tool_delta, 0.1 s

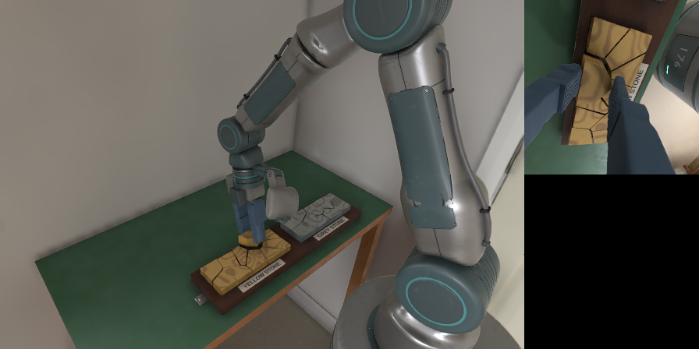R 18 569 598, 18 96 -21, 64 -28 -72, 35. Base. Camera 643, 3 55 83, 100 -5 0

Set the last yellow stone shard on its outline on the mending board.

R499500500499499500491 B500500500
